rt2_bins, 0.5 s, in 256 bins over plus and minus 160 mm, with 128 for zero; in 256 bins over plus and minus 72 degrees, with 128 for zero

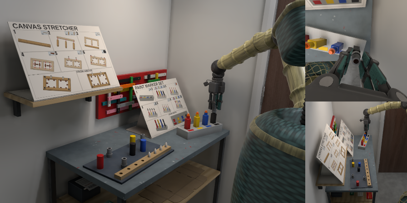R 755 -627 947, -1 0 -100, -16 -99 1, 30. Base. Camera -167 715 1368, 71 -65 -25, -66 -75 5

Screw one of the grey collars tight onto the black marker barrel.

0 128 128 128 129 128 212 255 128 128 128
